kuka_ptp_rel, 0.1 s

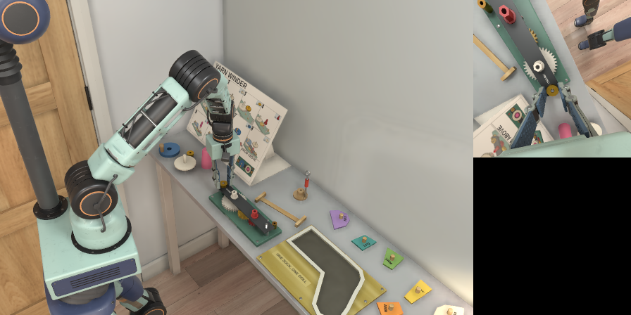R joints -3 47 34 106 140 -40 150, 448 232 72, 0 0 -100, -100 -1 0, 31. Torso joints 383. Base. Camera 23 -921 1176, 29 72 -63, 93 -38 0

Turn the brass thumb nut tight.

PTP_REL {A1 0.12, A2 0.05, A3 0.10, A4 -0.03, A5 0.01, A6 -0.02, A7 -0.26}
GRIP(36.7)
